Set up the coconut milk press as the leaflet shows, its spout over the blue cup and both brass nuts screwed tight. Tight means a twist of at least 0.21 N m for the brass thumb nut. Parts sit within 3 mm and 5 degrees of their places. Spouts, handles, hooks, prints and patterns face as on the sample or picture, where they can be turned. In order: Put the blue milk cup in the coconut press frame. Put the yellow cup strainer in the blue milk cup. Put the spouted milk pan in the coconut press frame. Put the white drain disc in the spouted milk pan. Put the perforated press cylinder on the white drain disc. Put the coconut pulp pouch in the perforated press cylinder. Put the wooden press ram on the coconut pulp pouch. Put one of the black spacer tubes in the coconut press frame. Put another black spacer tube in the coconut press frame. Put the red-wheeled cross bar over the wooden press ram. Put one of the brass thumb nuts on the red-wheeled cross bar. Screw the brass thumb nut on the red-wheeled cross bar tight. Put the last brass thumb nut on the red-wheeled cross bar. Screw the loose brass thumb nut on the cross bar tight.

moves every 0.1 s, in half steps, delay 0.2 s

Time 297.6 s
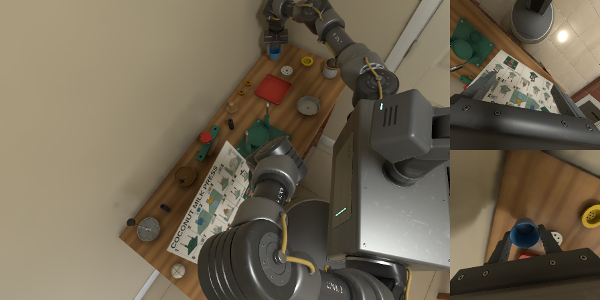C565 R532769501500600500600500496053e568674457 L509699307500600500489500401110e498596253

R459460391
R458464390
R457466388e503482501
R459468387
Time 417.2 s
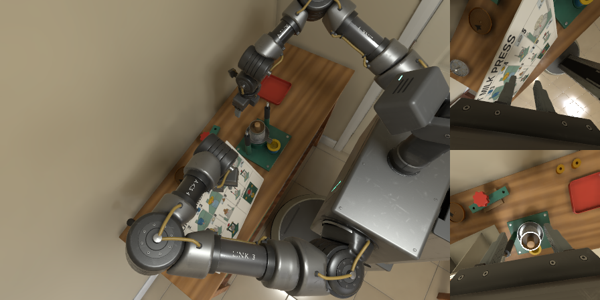C565 R488731397483598512559500581074e545636420 L475718316500600500599500487035e454627263

R393552467509476516500
R395558469506482513500e443558436
R397562475e444564427
R402566478
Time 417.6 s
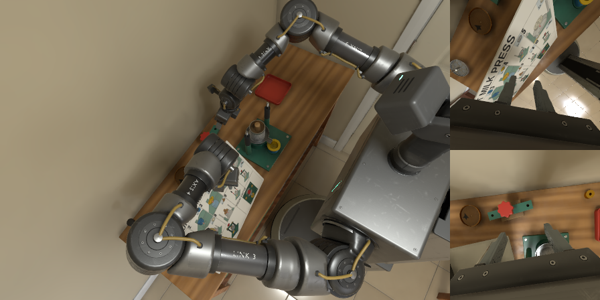C565 R467741391471595515545500589074e533646408 L475718317500600500599500487035e454627263

R420570486
R441570492
R469558500e484568472
R487540500
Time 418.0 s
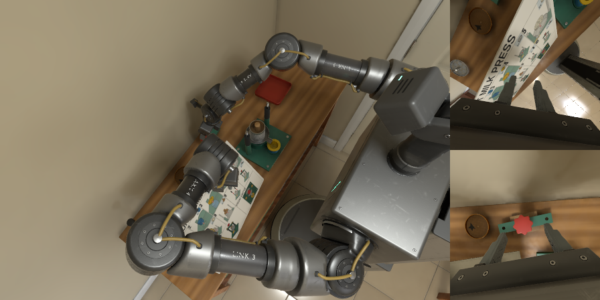C565 R450754387470594515543500590074e524660394 L475718316500600500599500487035e454627263

R500522503
R501508502501500502500
hold
hold
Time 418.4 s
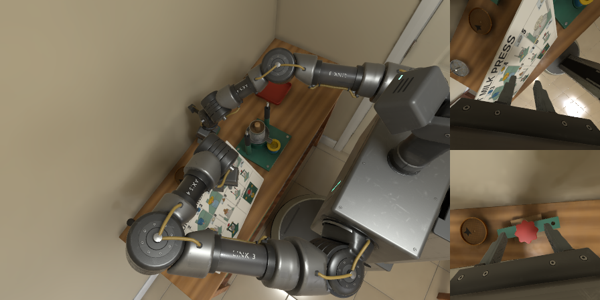C565 R449759388469594515543500590074e524666393 L475718317500600500599500487035e454627263

hold
R502514499
R502528499
R502544499
